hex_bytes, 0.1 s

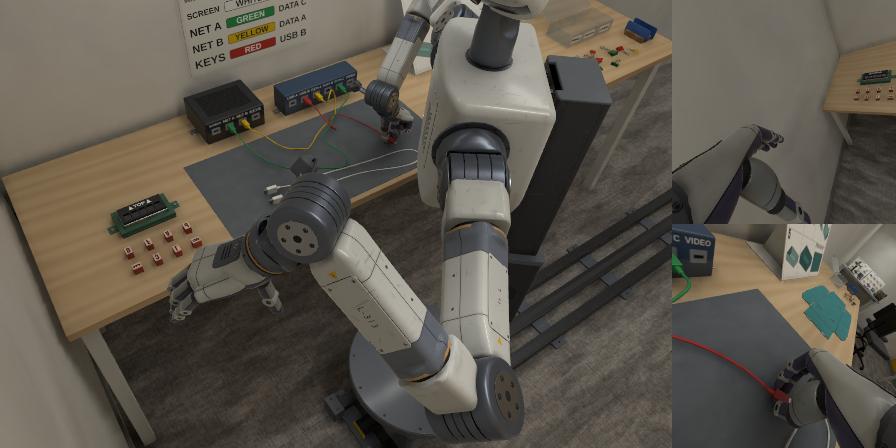R 203 1081 1300, -5 100 -5, 66 7 75, 14, tips 15 32 125, 23 60 125, 6 60 126, -10 40 66, -22 39 60. L -111 619 406, 0 100 0, 99 0 -10, 96, tips 15 12 123, 21 -106 124, 4 -106 125, -13 -107 122, -28 -104 102. Base. Camera 1097, 3 75 66, 100 -4 0

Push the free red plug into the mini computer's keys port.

8047FD7FD7DB7FC800FFF8028407F17F97E07FE8017D97FD8007FE7F4800800800800800800800800800000800800800800800800800800800800800800800800800800800800
